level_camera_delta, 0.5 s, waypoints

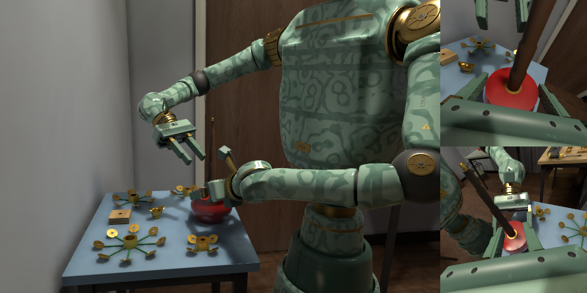R -64 219 798, 62 55 -56, -70 6 -71, 38. L -15 310 785, -47 42 78, 86 1 51, 100. Base. Camera 383, 0 23 97, 100 -2 0

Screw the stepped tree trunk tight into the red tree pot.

R521540512493488502500 L500500500500500501495 B500500500
